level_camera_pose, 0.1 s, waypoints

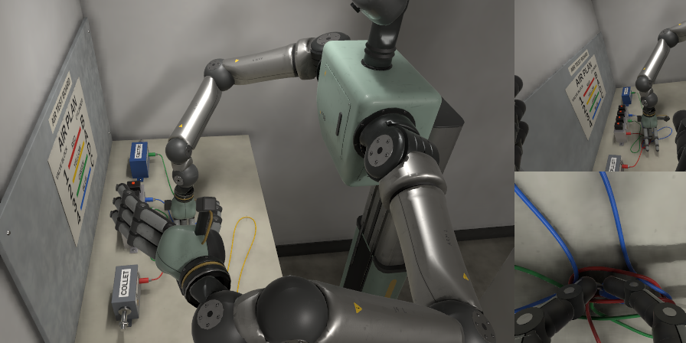R -196 1034 956, -11 99 -3, 28 1 -96, 5, tips 0 -12 145, 23 102 129, 0 10 146, -23 103 129. L -110 455 468, -42 10 90, 87 34 36, 126, tips 0 76 145, 23 -74 147, 0 -74 147, -23 -74 147. Base. Camera 1939, 3 63 78, 100 -5 0
R451758489489599497528501404005t500500500i500500500m500500500r500500500 L473614367458510590587534536126t500500500i500500500m500500500r500500500 B500500500

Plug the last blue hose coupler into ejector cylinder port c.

R454760490489599497531501405005
